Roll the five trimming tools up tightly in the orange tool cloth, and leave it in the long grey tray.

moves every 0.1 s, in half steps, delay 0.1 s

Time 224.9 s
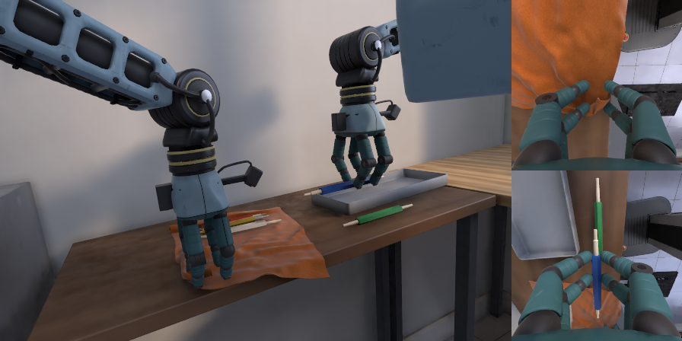C510 R550531378500600500537500407010t519487631i519512631m481513630r481487631e617454407 L484546338500600500538500407022t519519631i519481631m481480631r481519631e444459281

R495500497 L486446492t500506500i500495500m500496500r500505500
R457502495 L460430506t500506500i500494500m500495500r500505500
R412504490 L435430524
R375508491 L407442545
R358510488 L392454560
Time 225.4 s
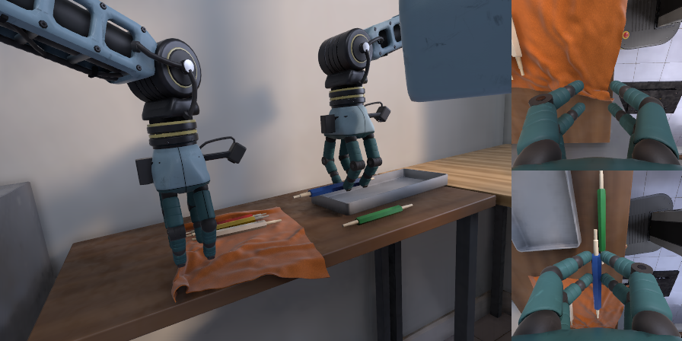C510 R545531377500600500537500407010t519487631i519512631m481513630r481487631e612455407 L479537338500600501538501407035t519526631i519475631m481475631r481525631e444457275

R356514487t500508497r500512495 L383462568r500501500
R360518485e373520462 L387468568
R368524483 L418476551
R377532483
R392544484 L483492511
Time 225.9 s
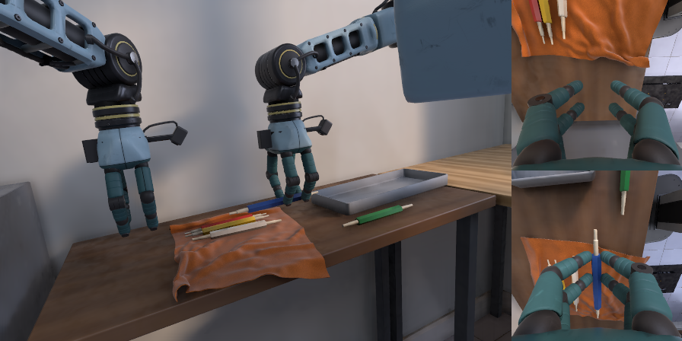C510 R515535375501600500537499407010t519486631i519512631m481513630r481487631e586459401 L456530351501600500538499407037t519527631i519473631m481473631r481526631e444454278

R409554487 L496496503501500503500
R439558494
R467558502
R483544514
R491526520t500506498i500490496m500491497r500509497
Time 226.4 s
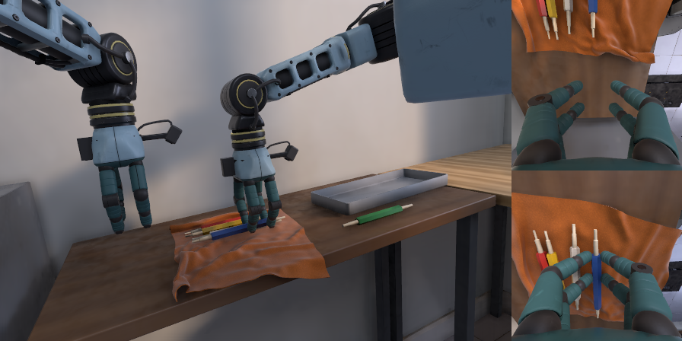C510 R501545373501600500537499407010t519486631i519512631m481513630r481487631e571466392 L455529352500600500538500407037t519527631i519473631m481473631r481526631e444454278

R495510518t500502499i500497499m500497499r500503499
Rt500499500i500501500m500501500r500499500
Rt500497500i500503500m500503500r500497500
hold
hold
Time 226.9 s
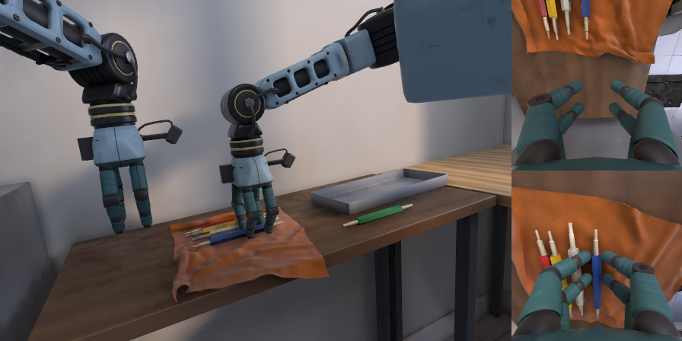C510 R499548376500600500537500407014t519484631i519514631m481515631r481485631e571468391 L455529352500600500538500407037t519527631i519473631m481473631r481526631e444454278

Ri500503500r500499500
Rm500501500r500499500
R503494499t500498500i500503500m500503500r500497500
R507462499
R519430499
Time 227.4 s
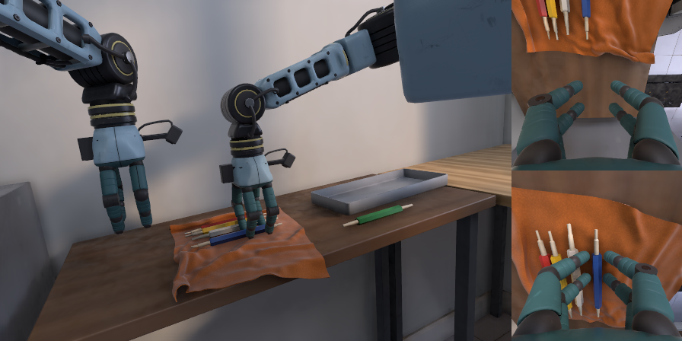C510 R499547376500600500537500407020t519482631i519518631m481517631r481482631e571468391 L455529352500600500538500407037t519527631i519473631m481473631r481526631e444454278

R556424501i500501500
R595442502
R628466504
R645480506
R650488505
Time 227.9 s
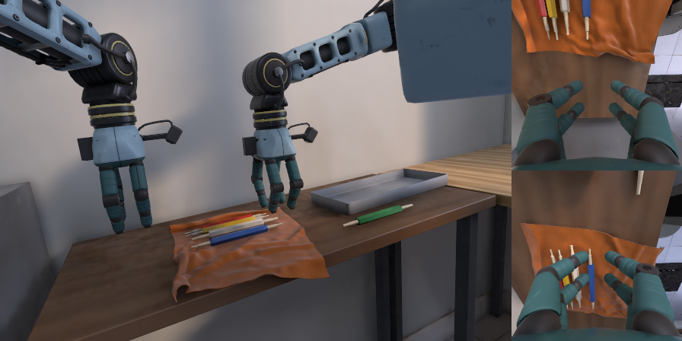C510 R510537376499600501537501407022t519481631i519519631m481519631r481481631e581461399 L455529352500600500538500407037t519527631i519473631m481473631r481526631e444454278

R653492504
R654492502
R654494502e633478516
R654494502e643484505
R647494503e638484494
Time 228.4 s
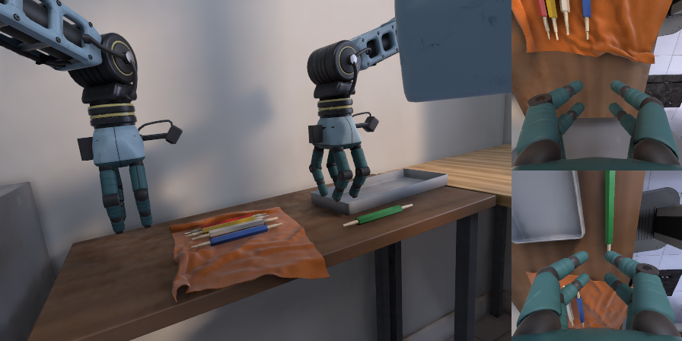C510 R539535378499600501537501407022t519481631i519519631m481519631r481481631e607457407 L455529352500600500538500407037t519527631i519473631m481473631r481526631e444454278

R609496501e602494489
Re561498492
hold
hold
hold
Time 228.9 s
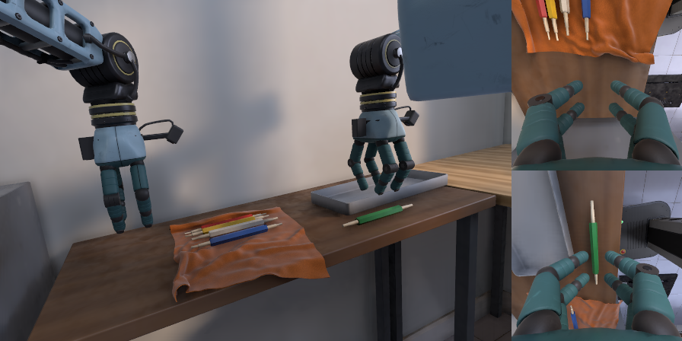C510 R559534379499600500537500407022t519481631i519519631m481519631r481481631e626455406 L455529352500600500538500407037t519527631i519473631m481473631r481526631e444454279

hold
R504536502500496500500
R502570505500494500500
R502586505
R500578504500496500500
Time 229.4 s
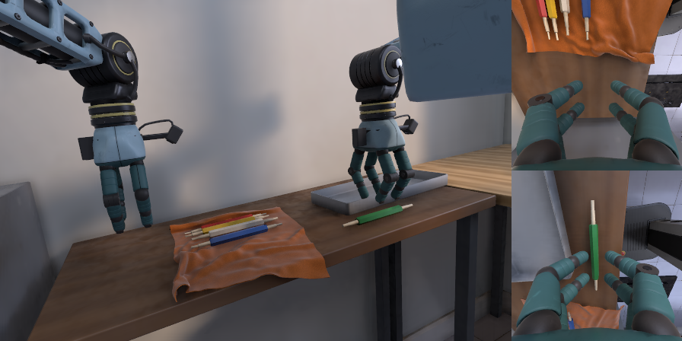C510 R559540379500600500539500408022t519481631i519519631m481519631r481481631e625457406 L455529352500600500538500407037t519527631i519473631m481473631r481526631e444454278

R502552501
Rt500505500i500495500m500496500r500505500
hold
Rt500505500i500495500r500505500
Rt500505500i500495500m500496500r500505500
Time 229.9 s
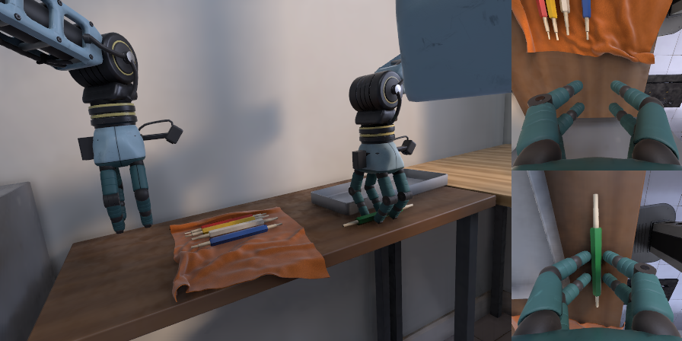C510 R559548380500600500540500408014t519485631i519516631m481516631r481484631e623462407 L455529352500600500538500407037t519527631i519473631m481473631r481526631e444454278

Rt500503500i500495500m500496500r500505500
Rt500499500i500499500r500505500
Rt500503499i500495498m500497499r500504498
Rt500507497i500490496m500492497r500509496
Rt500510496i500485494m500488495r500513494
hold
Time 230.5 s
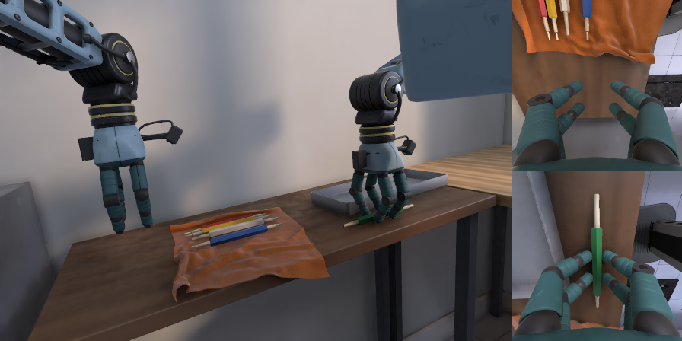C510 R559548379500600500540500408011t519487631i519514631m481514631r481487631e623462407 L455529352500600500538500407037t519527631i519473631m481473631r481526631e444454279

Rm500488495
hold
R501496498
R498466499
R490436497e503466499
R462424491e469462503 Le502492505
R425436482e425470504
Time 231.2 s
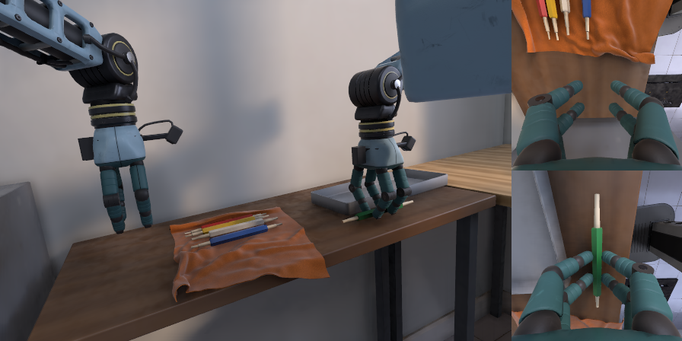C510 R558545379500600500540500408010t519488631i519514631m481514631r481488631e623460406 L455529352500600500538500407037t519527631i519473631m481473631r481526631e444454279

R394460474
R374480472500502500500
R367492468
R365498467
R363500466501502503500
